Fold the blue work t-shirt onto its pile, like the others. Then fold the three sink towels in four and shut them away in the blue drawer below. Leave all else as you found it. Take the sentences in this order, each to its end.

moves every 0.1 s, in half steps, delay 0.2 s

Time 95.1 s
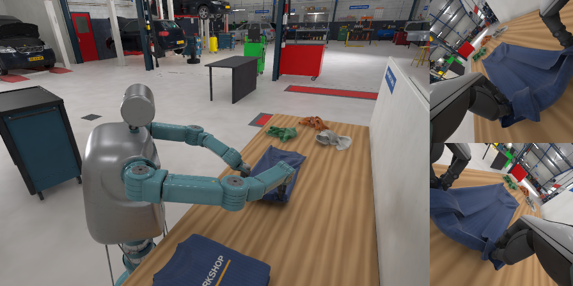C527 R576683476501600502542498591002t514532625i521547625m504550626e515627406 L536683500502600502446502416001t515466625i521450625m504450626e472631532

R514438526504500496500 L514442526504500499500e501458513
R511446523504500496500 L510448521503500497500e501454513
R510458516 L508458517503500497500e501464507
R507470513503500500500 L507470513e501478504
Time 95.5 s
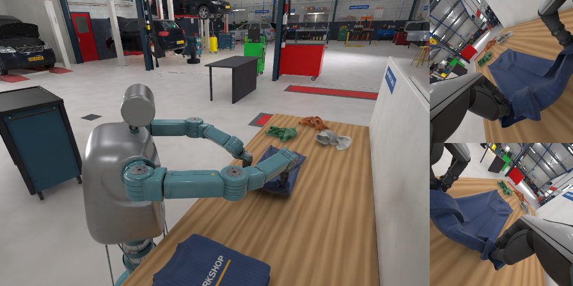C527 R579671481503600505542494591002t514532625i521547625m504550626e515622411 L539670506503600505446506416001t515466625i521450625m504450626e472623535

R504484507 L504484507
hold
hold
hold
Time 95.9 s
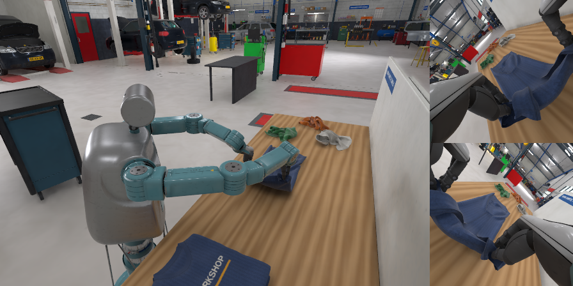C527 R580666483503600506542493591002t514532625i521547625m504550626e515620414 L540666507503600505446506416001t515466625i521450625m504450626e472620535

hold
B503503500
B510509501
B518517501
B526524500
B533531500
